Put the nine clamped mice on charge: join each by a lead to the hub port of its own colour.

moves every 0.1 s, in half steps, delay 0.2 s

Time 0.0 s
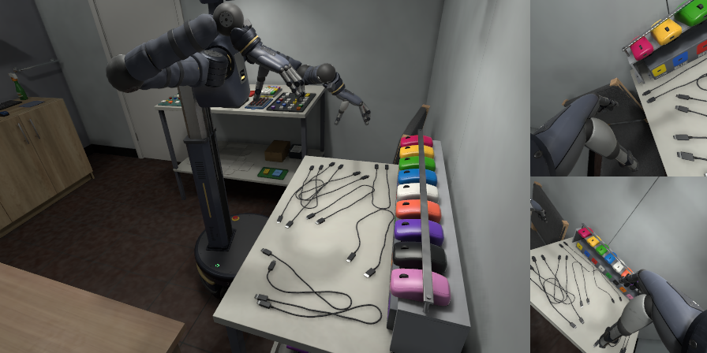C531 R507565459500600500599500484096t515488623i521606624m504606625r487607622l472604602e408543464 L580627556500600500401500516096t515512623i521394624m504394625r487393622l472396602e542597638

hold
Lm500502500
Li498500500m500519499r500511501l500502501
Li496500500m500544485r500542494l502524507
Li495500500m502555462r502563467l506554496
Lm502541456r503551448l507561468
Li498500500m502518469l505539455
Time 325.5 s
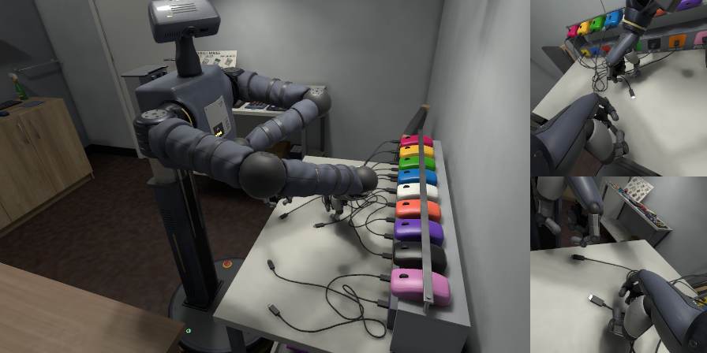C531 R541660448485599501481497598011t517528606i517565608m507543574r490540566l478539560e496583386 L503650451501597474406492466010t517470607i518435608m506456574r490460566l479461559e538586502

R499526502
R500520500
R500516500
R500518500
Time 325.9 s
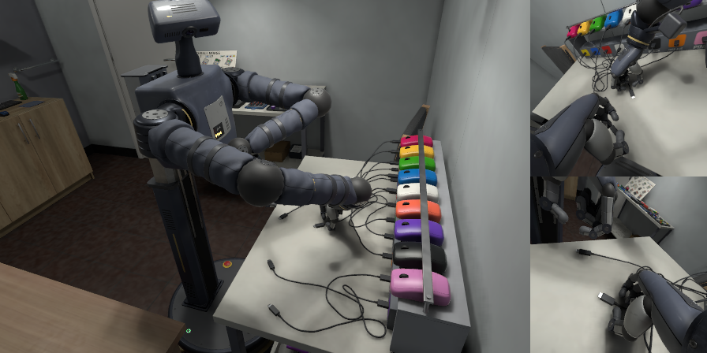C531 R538667448485599500482497598011t517528606i517565608m507543574r490540566l478539560e495586385 L503650451501597474406492466010t517470607i518435608m506456574r490460566l479461559e538586502

hold
R499512502
Rt499500502
hold
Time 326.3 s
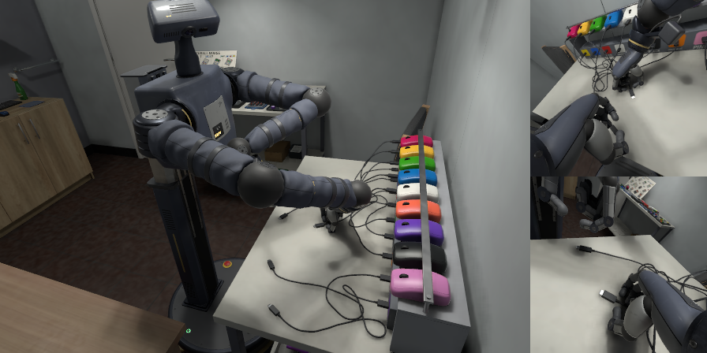C531 R539669447486599500482497598010t518529605i517565608m507543574r490540566l478539560e495588386 L502650451502597474406493466010t517470607i518435608m506456574r490460566l479461559e538586502

Rt499503502i500496500
Rt499504501
Ri500495500
Ri500495500
Rt500502502
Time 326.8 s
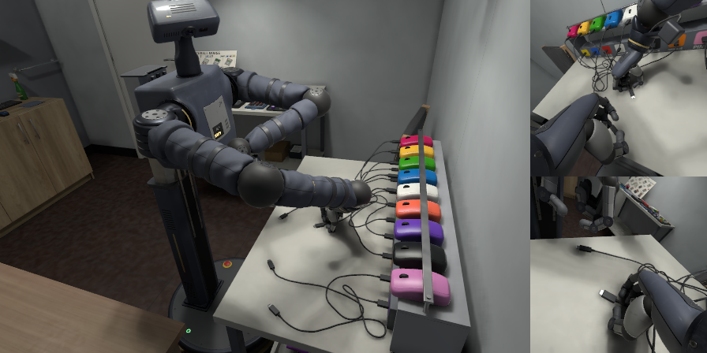C531 R539669447486599500482497598007t518530605i518562607m507543574r490540566l478539560e495587386 L502650451502597474406492466010t517470607i518435608m506456574r490460566l479461559e538586502

Ri501496501
Rt499502502i500496501
Rt499503502i500496501
Ri500496500
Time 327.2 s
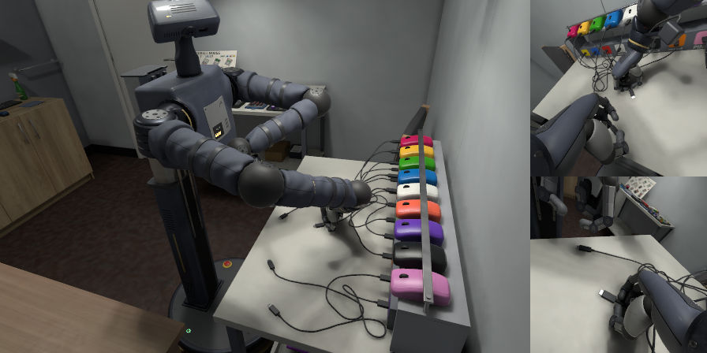C531 R539669447486599500482497598002t518534605i518558607m507543574r490540566l478539560e495588386 L502650451502597474406492466010t517470607i518435608m506456574r490460566l479461559e538586502

Rt500503501i501496500
Rt500503501
Rt500501500i500498499
Rt500502499i500497498m500500499r500500499l500501499
